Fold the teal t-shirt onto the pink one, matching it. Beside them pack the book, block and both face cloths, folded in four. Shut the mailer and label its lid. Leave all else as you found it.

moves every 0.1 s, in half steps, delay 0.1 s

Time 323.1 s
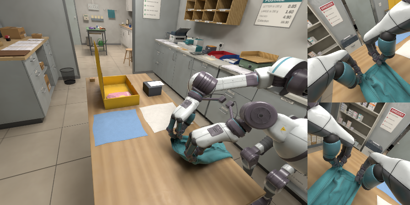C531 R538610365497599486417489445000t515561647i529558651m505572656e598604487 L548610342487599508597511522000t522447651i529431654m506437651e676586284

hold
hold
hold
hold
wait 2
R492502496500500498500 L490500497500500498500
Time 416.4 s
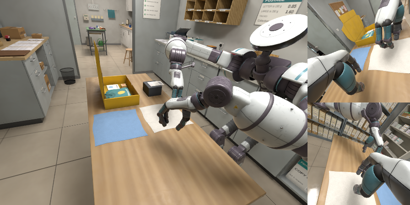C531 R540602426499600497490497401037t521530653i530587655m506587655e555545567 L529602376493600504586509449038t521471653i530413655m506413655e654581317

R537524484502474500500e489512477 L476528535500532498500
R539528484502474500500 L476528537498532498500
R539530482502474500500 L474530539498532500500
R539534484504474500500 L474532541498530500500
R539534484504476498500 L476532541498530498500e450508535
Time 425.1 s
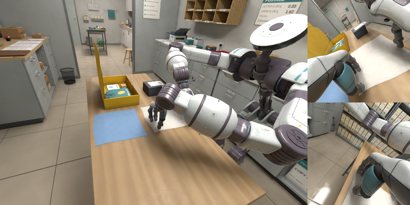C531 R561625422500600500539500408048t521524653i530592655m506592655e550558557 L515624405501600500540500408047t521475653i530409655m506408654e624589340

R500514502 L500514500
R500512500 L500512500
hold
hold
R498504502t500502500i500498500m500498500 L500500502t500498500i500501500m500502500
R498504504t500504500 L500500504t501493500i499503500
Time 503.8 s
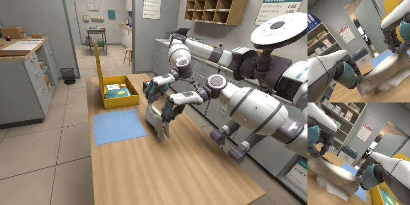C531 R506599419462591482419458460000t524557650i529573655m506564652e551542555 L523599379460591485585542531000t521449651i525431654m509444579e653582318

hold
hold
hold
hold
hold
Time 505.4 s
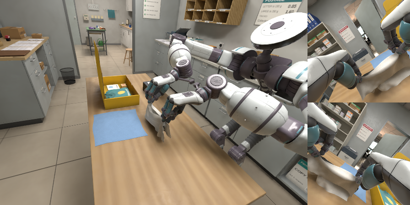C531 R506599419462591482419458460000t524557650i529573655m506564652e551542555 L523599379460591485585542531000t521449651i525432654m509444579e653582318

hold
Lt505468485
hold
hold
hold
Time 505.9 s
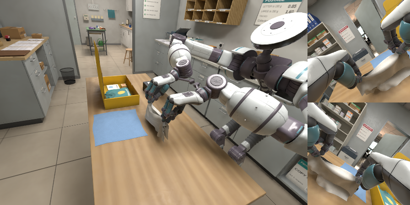C531 R506599419462591482419458460000t524557650i529573655m506564652e551542555 L523599379460591485585542531000t521448651i526432654m509444579e653582318

Li505529485
hold
Lt503506503i498494502m499501514
Lt504504503i499498502
Li499500502
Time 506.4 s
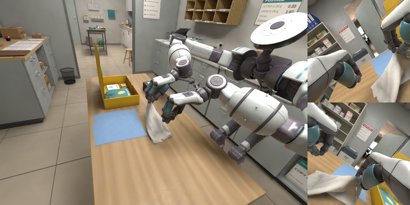C531 R506599419462591482419458460000t524557650i529573655m506564652e551542555 L523599379460591485585542531000t518446651i526434654m509445583e653582318

Lt502500501i500504500m500500503
Lt502488496i502513495m500500499
Lt503473489i505526488m501501496
Lt503479492i504520492
Lt502488496i502511496m500500496
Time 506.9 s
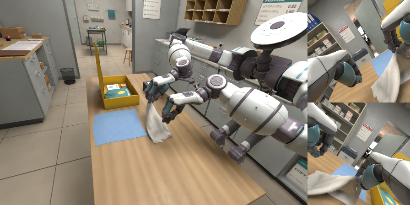C531 R506599419462591482419458460000t524557650i529573655m506564652e551542555 L523599379460591485585542531000t520448653i525434655m508446591e653582318

Lt501496499i499504499m500500496
Lt500499499i498501499m500500496
Lm500500496
Li500502499m500499497
L502502502t500499499i500501500m500499499
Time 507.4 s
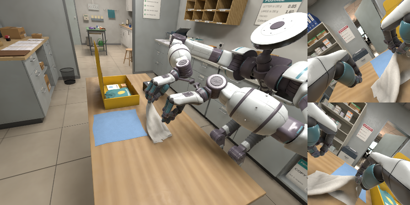C531 R506599419462591482419458460000t524557650i529573655m506564652e551542555 L523599379460591485585542531000t521449653i526433655m509446584e653582318

L508508506t500502500i500498500m500500504
L511514511t500506500i499496500m500500507
L511518511t501510500i499491500m500500508
L509516511t500506500i499496500m500500506
L509516511t500505500i499495500
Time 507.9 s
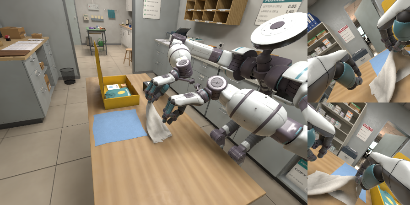C531 R506599419462591482419458460000t524557650i529573655m506564652e551542555 L525601381460591485585542531000t521455652i525428655m509446590e653583318

L509518513t500504501i499497500
L507518512t500506501i499494500
L507518512t500504500i499497500
L505518512t500505500i499495500
L505518512t501502500i500498500e498502500
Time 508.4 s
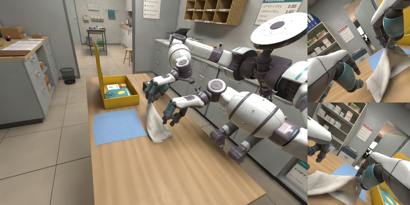C531 R506599419462591482419458460000t524557650i529573655m506564652e551542555 L528606384460591485585542531009t521463653i523421655m509446593e653586319

L505518514t501504500i500495500
L503518516i500498500
L503518518t500505500i499495500
L503520518t500502500i499498500
L501520518t500504500i499495500
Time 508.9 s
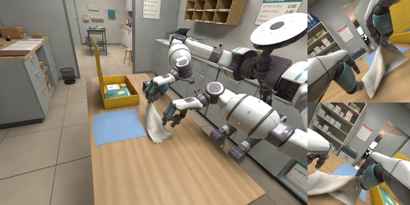C531 R506599419462591482419458460000t524557650i529573655m506564652e551543555 L529611388460591485585542531017t521468653i523416655m509446593e652588320

L499520518t500502500i500498500
L499520518t500505500i499495500
L499520514t500502500i500498500
L499520512t500505500i499496499
L497520510t500502501i500499500
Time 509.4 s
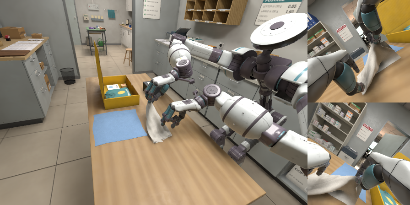C531 R506599419462591482419458460000t524557650i529573655m506564652e551543555 L529616393460591485585542531025t521473653i522410655m509446593e650592322

L492520506t500505500i499495500e496504504
L488518501t501502500i500497500
L488514499t501505500i500495500
R500502500 L488514497t500501500i500499500
L486508495t500504500i500497500
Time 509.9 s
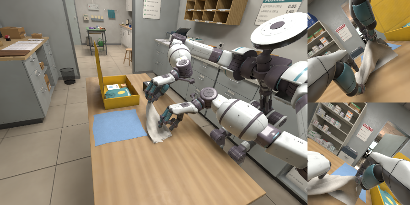C531 R506599419462591482419457460000t524557650i529573655m506564652e551542555 L527621394460591485585542531032t521477653i522405655m509446593e648594323

L486504497t500502500i500499500
L486500497
L484500495t500499500i500501500
L484500493t500499500
L488500495
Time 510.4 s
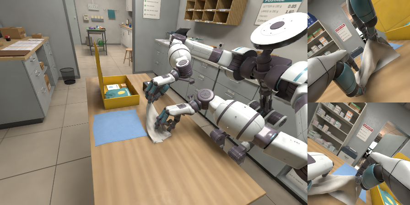C531 R506599419462591482419458460000t524557650i529573655m506564652e551543555 L524622393461591485585542531036t521481653i522403655m509446593e647595324

L494500498
hold
hold
L500502500502500498500t500499500i500502500
L500502500502500496500t500494499i500506499m500500499
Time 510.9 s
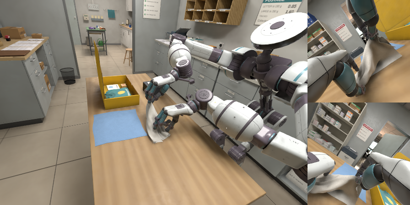C531 R506599419462591482419458460000t524557650i529573655m506564652e551543555 L521622392461591485585542531035t522480653i522404655m509446593e646595325

L502502500t501480497i502519497m500500497
L502502500500500496500t503467492i505532492m500501496
L502504500502500496500t503465489i506534489m500500496
L500502500502500496500t502476492i504522492m500500496e498490498
L502502500502500496500t500489498i501510498m500500496
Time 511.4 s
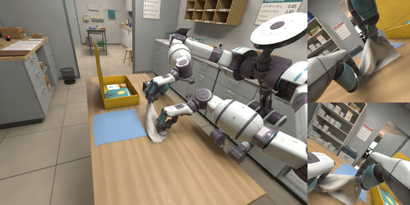C531 R506599419462591482419458460000t524557650i529573655m506564652e551543555 L522623392464592486586539532000t524452648i526433649m509446589e646595325

L502502500502500494500t500495500i500505500m500500496
Lt500498501i500502501m500500496
L500502500500500496500t500499501i500501501
L500502502502500496500t499502501i499498501m500500501
L502502502502500496500t499507502i499494502m500500503
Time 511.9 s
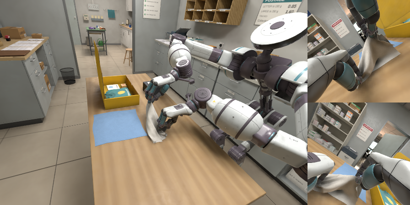C531 R506599419462591482419458460000t524557650i529573655m506564652e551543555 L522624392467594488588535532000t523451650i525432652m509446583e645593325

L502502500t499510503i499491503m500500509
L502502500500500498500t499505502i499494502m500500509
L502502500500500496500t500499500i499500500m500499505
L502502500t501487497i502511497m500499498
L504504500502500498500t500498501i500501501m499500500
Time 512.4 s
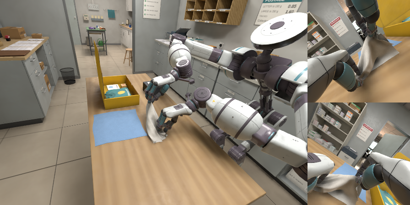C531 R506599419462591482419458460000t524557650i529573655m506564652e551543555 L523625393470595489589532533003t522459653i524424654m509446592e645593325

L508504502t500500501i500500501
Lt499501502i499500502m500500502
Lt499497500i500504500
Lt500496500i501505500
Lt500495500i501506500
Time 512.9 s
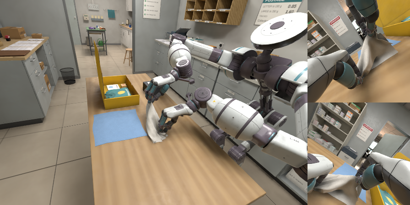C531 R506599419462591482419458460000t524557650i529573655m506564652e551543555 L524625393471595490589531533000t521453653i524430655m509446593e645593325

Li501505500
Lt500495500i501507499
Lt500492499i501507498
Lt502482494i503518494m500500498
Lt504469486i506532486m500501496
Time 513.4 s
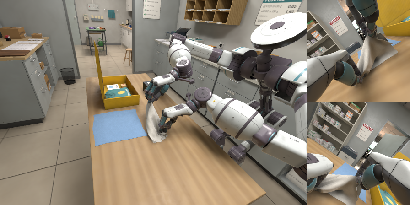C531 R506599419462591482419458460000t524557650i529573655m506564652e551543555 L524625393471595490589531533000t521451655i525432656m509446593e645593325

Lt506459479i508542478
Lt506458480i508541478m500500496
Lm500500496
Lm500500496
Lm500500496
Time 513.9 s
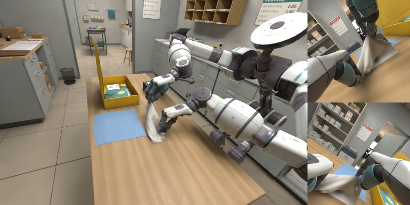C531 R506599419462591482419458460000t524557650i529573655m506564652e551543555 L524625393471595490589531533000t520451654i525434656m509446586e645593325

Lm500500496
L500498498m500500496
L500490492498500502500m500499497
L501484488m500499498
L503480486500500504500m500498498
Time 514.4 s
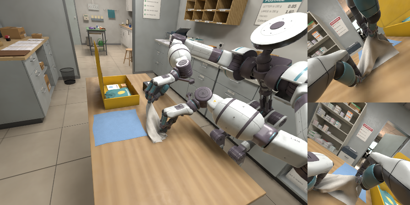C531 R506599419462591482419458460000t524557650i529573655m506564652e551543555 L524624392470595489589532533000t520451654i525434656m509445580e646593324

L503480486500500504500
L501480488
L501480490498500502500e507482490
L501478488498500504500e506484492
L501476488498500504500
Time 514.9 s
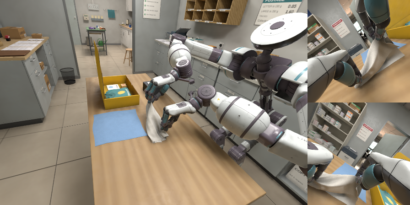C531 R506599419462591482419458460000t524557650i529573655m506564652e551543555 L524619389468594488588534532000t520451654i525434656m509444578e648590322

L499478490500500504500
L498478492
L498476492500500502500
L500474492498500504500
L500476492
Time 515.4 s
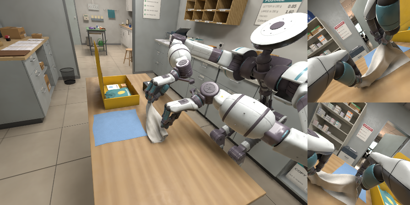C531 R506599419462591482419458460000t524557650i529573655m506564652e551543555 L524612386465593487587538532000t520451654i525434656m509444578e649588321

L498476492498500502500
L498474492500500502500e504484494
L498474492500500504500e504482494
L500472494
L500474494498500502500
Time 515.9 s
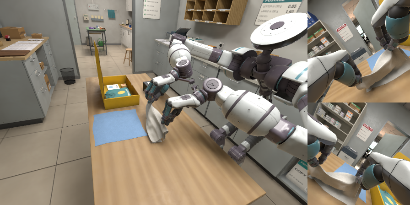C531 R506599419462591482419458460000t524557650i529573655m506564652e551543555 L524605384462591486586540532000t520451654i525434656m509444578e650584320

L498472494498500504500
L498476496
L498486498
hold
L500500500
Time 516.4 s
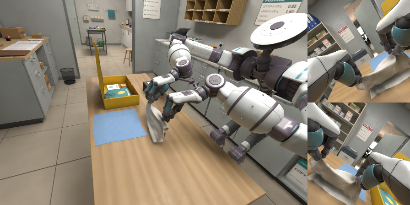C531 R506599419462591482419457460000t524557650i529573655m506564652e551543555 L523599382461591485585542531000t520451654i525434656m509444578e650582320

hold
hold
hold
hold
hold
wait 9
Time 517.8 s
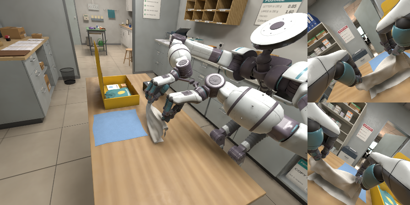C531 R506599419462591482419458460000t524557650i529573655m506564652e551543555 L523599382461591485585542531000t520450654i525433656m509444578e650582320

hold
Lt510464482i507536480
hold
hold
Lt507503501i499497500m500501504
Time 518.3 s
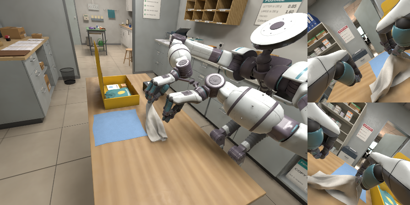C531 R506599419462591482419458460000t524557650i529573655m506564652e551543555 L523599382461591485585542531000t515445652i526438654m509444578e650582320

Lm500502508
Lt507485495i502515494
Lt508470487i506530486m500499497
Lt507478491i505522491m500500496
Lt506489496i503511496m500500496
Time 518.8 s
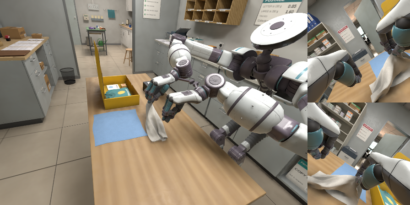C531 R506599419462591482419458460000t524557650i529573655m506564652e551543555 L523599382460591485585542531000t516447652i525436655m509446586e650582320

Lt506496498i502504499m500500497
Lt505500499i502499500m500500497
Lt504500499m500499499
Lm500500503
Lm500500505
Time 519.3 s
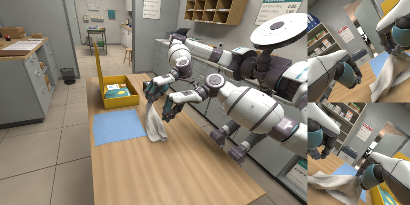C531 R506599419462591482419458460000t524557650i529573655m506564652e551543555 L523599382460591485585542531000t517449652i527436655m509445579e650582320

B494500500
Lm500500503 B481500500
B468500501
B465500501
B473500500
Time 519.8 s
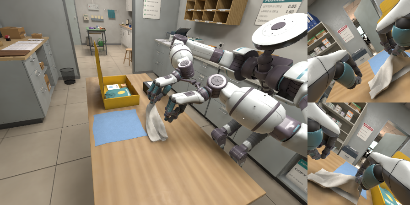C531 R512600421462591482419458460000t524557650i529573655m506564652e558543558 L529600385461591485585542531000t518449651i527435655m509445584e657582322

hold
hold
hold
hold
hold
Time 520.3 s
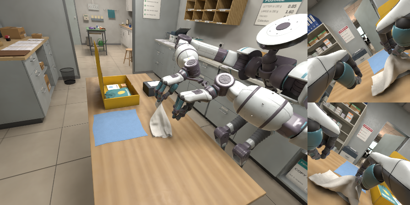C531 R518600424462591482419458460000t524557650i529573655m506564652e564543560 L535600387461591485585542531000t518449651i527435655m509445585e663582325

Lt502499500m500501501
hold
hold
hold
hold
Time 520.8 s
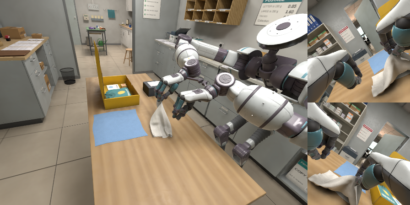C531 R519599424462591482419457460000t524557650i529573655m506564652e564543560 L536599388460591485585542531000t517450652i527435655m509446585e663582325

hold
hold
hold
hold
hold
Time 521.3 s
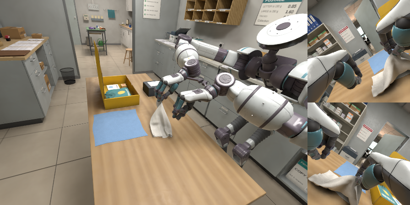C531 R519599424462591482419457460000t524557650i529573655m506564652e564543560 L536599388460591485585542531000t517450652i527435655m509446585e663582325

hold
hold
hold
hold
hold
